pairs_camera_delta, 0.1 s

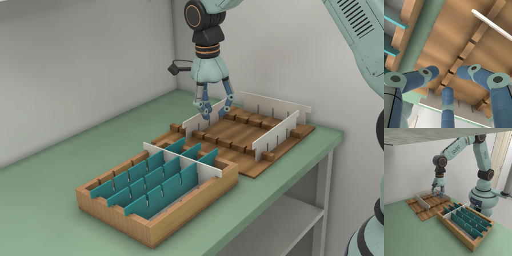R 51 -43 1193, 8 89 44, 63 -39 67, 29, tips 0 -23 146, 19 11 146, -20 11 146. Base. Camera 599, -5 -90 -43

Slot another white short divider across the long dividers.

position x=+37 y=-22 z=+40 rotation rx=+0.9 ry=+0.1 rz=-0.3 grip=+1 thumb thumb_x=+0 thumb_y=+0 thumb_z=+0 index index_x=-1 index_y=+0 index_z=+0 middle middle_x=+0 middle_y=+0 middle_z=+0 | base forward=+0 left=+0 turn_left=+0.0
